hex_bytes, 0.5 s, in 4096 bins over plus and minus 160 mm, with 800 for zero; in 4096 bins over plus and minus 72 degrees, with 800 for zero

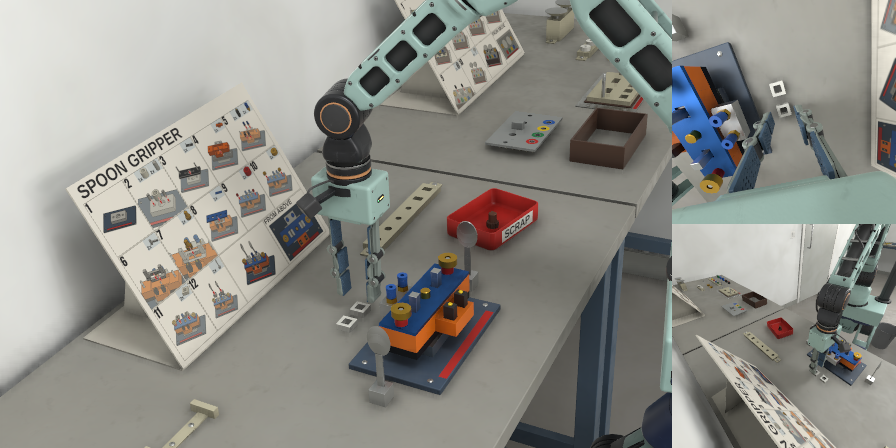R -26 762 1193, 0 100 0, -87 0 50, 38. Base. Camera 814, -4 48 87, 100 8 0

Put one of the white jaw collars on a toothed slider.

80680095B800800800B93800800800
